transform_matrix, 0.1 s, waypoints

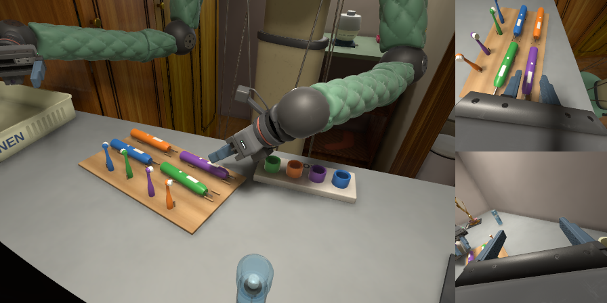R 838 -161 217, 55 83 -14, 83 -55 0, 110. L 596 171 66, 11 -74 -66, -99 -2 -14, 38. Camera 1000 456 419, -68 -45 -58, -57 82 3
right matrix: 0.074 0.834 0.546 0.838 0.114 -0.551 0.827 -0.161 0.991 0.002 -0.136 0.217; gripper: 0.110
left matrix: -0.090 -0.990 0.110 0.596 -0.674 -0.021 -0.739 0.171 0.734 -0.140 -0.665 0.066; gripper: 0.038

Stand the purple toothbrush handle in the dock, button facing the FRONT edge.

right matrix: 0.072 0.834 0.547 0.838 0.113 -0.551 0.827 -0.161 0.991 0.002 -0.134 0.217
left matrix: -0.090 -0.990 0.109 0.598 -0.676 -0.020 -0.736 0.165 0.731 -0.139 -0.668 0.060
